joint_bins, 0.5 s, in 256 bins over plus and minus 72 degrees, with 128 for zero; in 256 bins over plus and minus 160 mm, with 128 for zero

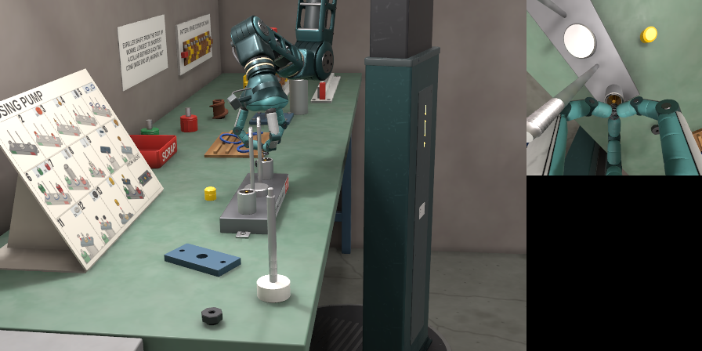R joints -84 5 112 31 -91 133, 62 357 89, 1 -1 -100, 75 -66 1, 9, tips 0 -13 135, 11 6 136, -11 6 136. Torso joints 737. Base. Camera -621 1630 477, 46 -84 -29, -88 -47 -3

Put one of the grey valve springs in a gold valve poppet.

128 127 127 128 130 126 0 128 128 128 128 127 127 128 127 128 128 128 128 128
